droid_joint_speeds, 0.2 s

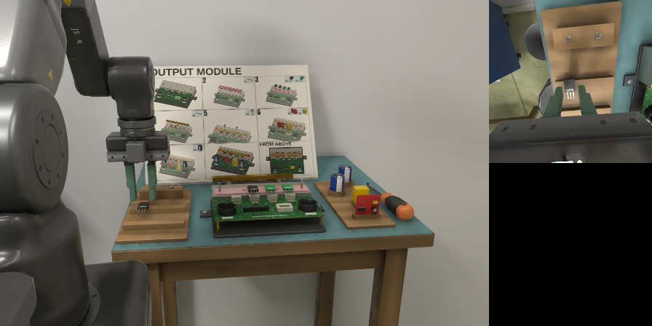R joints 7 43 105 0 32 0, 454 -112 49, 0 0 -100, -10 -99 0, 26. Torso joints 455. Base. Camera -345 -162 360, 94 -18 -30, -19 -98 0

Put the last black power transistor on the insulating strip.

[0.00, 0.12, 0.00, 0.00, -0.12, 0.01, 0.76, 0.000, 0.000, 0.000, 0.00]
